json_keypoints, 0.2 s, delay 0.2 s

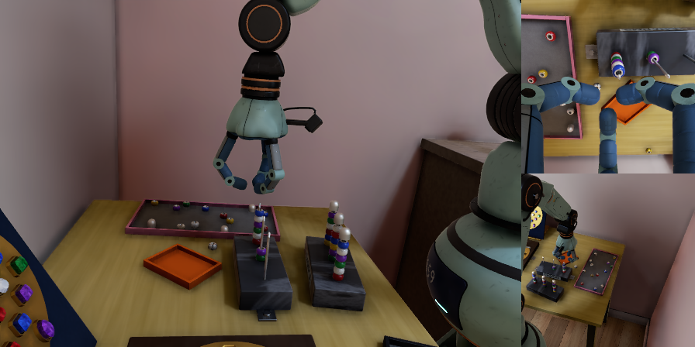R 392 13 943, -1 0 -100, 33 95 0, 19, tips 0 -18 132, 15 9 132, -15 8 132. Base. Camera 343 601 1150, 6 -95 -29, -99 -9 9
{"arm": {"points": [392.8, 12.3, 1062.6, 385.8, -5.6, 942.6, 398.4, 31.0, 942.7], "thumb": [0.0, -17.7, 132.4], "index": [15.0, 8.6, 132.5], "middle": [-14.8, 8.4, 132.3]}, "base": [0.0, 0.0, 0.000]}

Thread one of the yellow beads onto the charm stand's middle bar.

{"arm": {"points": [427.9, -66.4, 1015.4, 420.8, -85.6, 895.6, 434.0, -48.9, 895.3], "index": [15.0, 8.0, 132.4], "middle": [-14.9, 8.4, 132.2]}, "base": [-0.2, 0.2, 0.000]}
